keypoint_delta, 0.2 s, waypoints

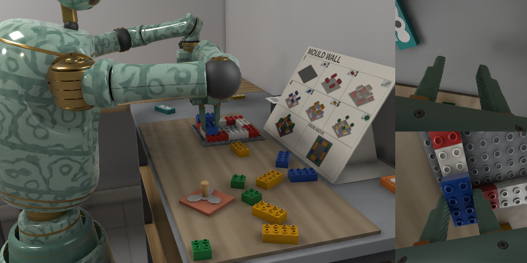R 24 400 1157, 0 100 -1, 97 0 22, 30. L -28 347 1522, 1 100 -1, 97 -1 22, 41. Base. Camera 459, -1 34 94, 100 3 0

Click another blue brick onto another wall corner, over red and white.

R501501498526499507469499494 L500500500 B500500500
